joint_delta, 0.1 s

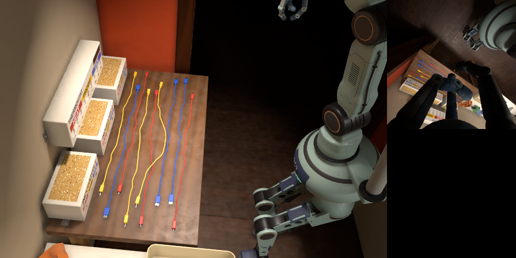R joints 73 -6 86 9 97 -161, 140 -314 438, 0 0 -100, 0 100 0, 27, tips 0 28 101, 16 9 147, -16 9 147. Torso joints 244. Base. Camera 664 819 1129, -13 -65 -74, -99 12 7

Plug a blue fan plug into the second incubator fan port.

R500501499499500500499t500500501i500500500m500500500 B554488470
